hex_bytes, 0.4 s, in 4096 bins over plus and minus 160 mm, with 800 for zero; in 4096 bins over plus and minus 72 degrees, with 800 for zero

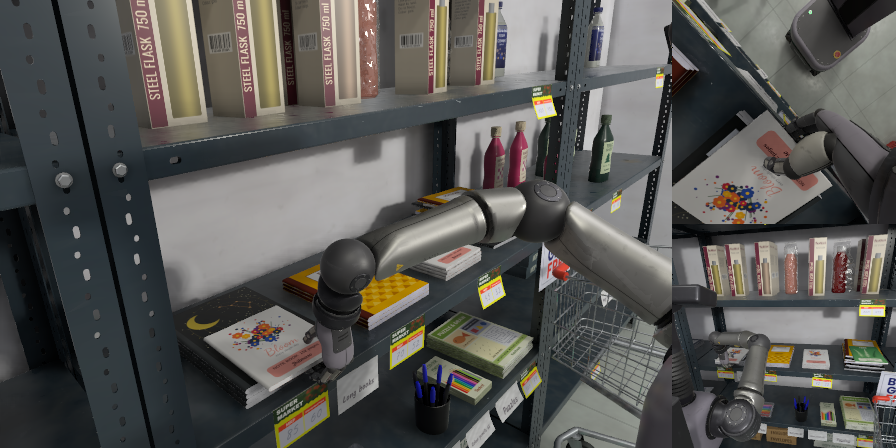R -54 418 624, -58 53 62, 37 85 -39, 27, tips 12 20 105, 18 60 106, 4 59 105, -10 60 102. Base. Camera 459, -2 32 95, 100 5 0

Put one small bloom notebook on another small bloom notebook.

804750766A13800804AC1800800800800800800800800800800800800800800800
